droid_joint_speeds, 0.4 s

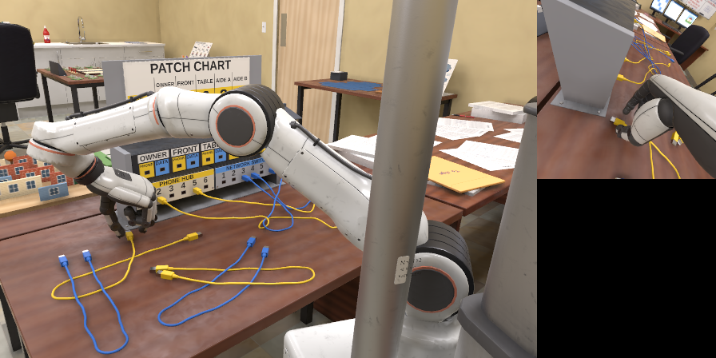R joints -54 50 58 -71 113 104, 564 453 31, 19 4 -98, 20 -98 0, 16, tips 22 40 176, 22 92 178, 9 62 105, -14 57 94, -30 55 84. Torso joints 330. Base. Camera -389 388 508, 90 -26 -36, -27 -96 2

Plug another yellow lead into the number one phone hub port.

[0.00, 0.02, 0.02, 0.03, -0.05, 0.04, 0.88, 0.000, 0.000, 0.000, 0.000, 0.000, 0.000, 0.000, 0.000, 0.000, 0.000, 0.000, 0.000, 0.000, 0.000, 0.000, 0.000, 0.000, 0.000, 0.000]
